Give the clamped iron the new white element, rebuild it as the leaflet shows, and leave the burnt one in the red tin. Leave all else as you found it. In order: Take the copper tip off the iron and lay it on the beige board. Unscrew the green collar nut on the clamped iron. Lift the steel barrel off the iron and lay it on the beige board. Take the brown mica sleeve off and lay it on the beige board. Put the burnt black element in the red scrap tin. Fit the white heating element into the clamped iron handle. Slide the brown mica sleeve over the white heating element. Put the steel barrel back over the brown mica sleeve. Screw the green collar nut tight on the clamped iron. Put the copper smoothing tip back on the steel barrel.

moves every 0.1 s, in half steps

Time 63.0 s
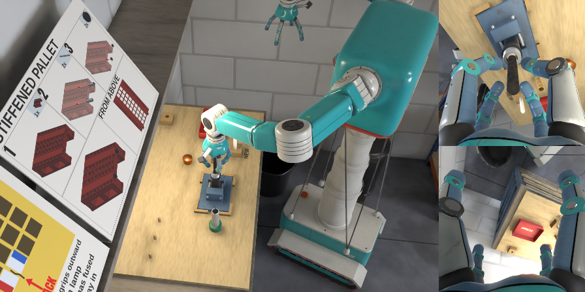C548 R560763625500600500452500412126t500427623i572500623m500572623r428500623e603724681 L497807494499600500404499471034t500524623i524500623m500476623r476500623e549728451

hold
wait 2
L502494501t500497499i495500499m500505499r504500499
L502492501t500488495i483500493m500517493r517500493
Lt500495500i495500500m500505500r505500500
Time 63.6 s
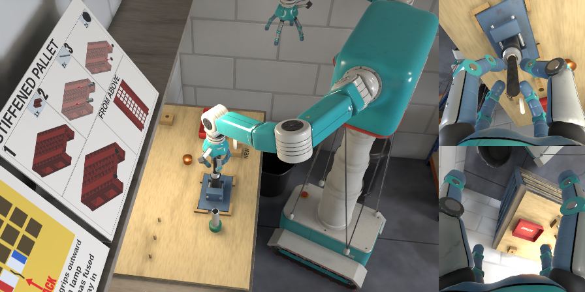C548 R560763625500600500452500412126t500427623i572500623m500572623r428500623e603724681 L497806495499600500404499471025t500520622i519500622m500481622r481500622e549728451

Lt500498501i498500501m500502501r502500501
Lt500500502i501500503m500499503r499500503
Lt500497501i498500501m500502501r502500501
Lt500496501i496500501m500504501r504500501
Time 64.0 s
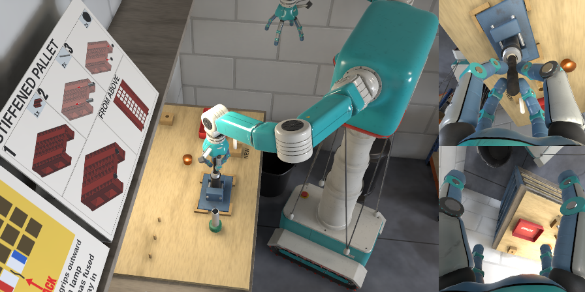C548 R560763625500600500452500412126t500427623i572500623m500572623r428500623e603724681 L497806495499600500404499471017t500516623i515500623m500485623r484500623e549728451

Lt500496500i495500500m500505500r504500500
Lt500495500i495500500m500505500r505500500
Lt500494500i494500500m500506500r505500500
Lt500498499i497500499m500503499r502500499
